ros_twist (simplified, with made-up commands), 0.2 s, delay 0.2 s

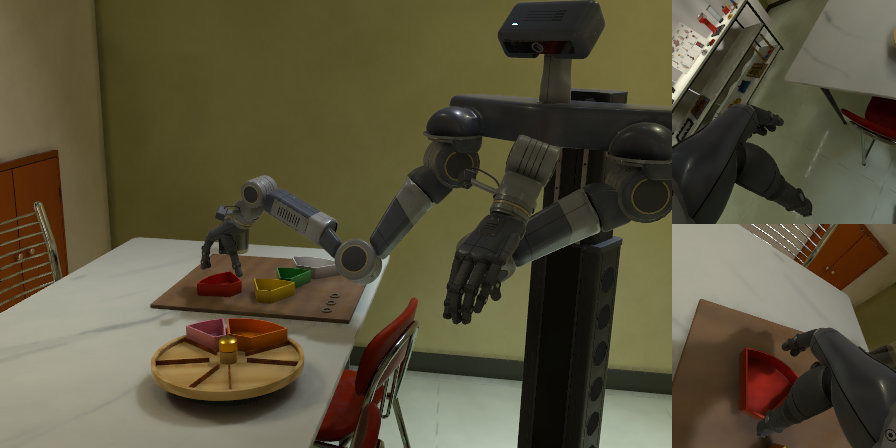R 363 -691 75, 0 0 -100, 18 -98 0, 96, tips 15 -9 124, 24 102 125, 6 103 125, -10 40 66, -22 39 59. L 493 144 243, 0 0 -100, -100 -1 0, 96, tips 15 12 123, 21 -106 124, 4 -106 125, -12 -107 122, -28 -104 102. Base. Camera 1372 729 627, -68 -69 -25, -71 70 1

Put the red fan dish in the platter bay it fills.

right_twist: {linear: {x: 0.000, y: 0.000, z: 0.000}, angular: {x: 0.00, y: 0.00, z: 0.00}}
right_gripper: {position: 0.096}
right_thumb: {thumb_x: 0.000, thumb_y: 0.000, thumb_z: 0.000}
right_index: {index_x: 0.000, index_y: 0.000, index_z: 0.000}
right_middle: {middle_x: 0.000, middle_y: 0.000, middle_z: 0.000}
right_ring: {ring_x: 0.000, ring_y: 0.000, ring_z: 0.000}
right_little: {little_x: 0.000, little_y: 0.000, little_z: 0.000}
left_twist: {linear: {x: 0.000, y: 0.000, z: 0.000}, angular: {x: 0.00, y: 0.00, z: 0.00}}
left_gripper: {position: 0.096}
left_thumb: {thumb_x: 0.000, thumb_y: 0.000, thumb_z: 0.000}
left_index: {index_x: 0.000, index_y: 0.000, index_z: 0.000}
left_middle: {middle_x: 0.000, middle_y: 0.000, middle_z: 0.000}
left_ring: {ring_x: 0.000, ring_y: 0.000, ring_z: 0.000}
left_little: {little_x: 0.000, little_y: 0.000, little_z: 0.000}
cmd_vel: {linear: {x: 0.000, y: 0.000}, angular: {z: 0.00}}
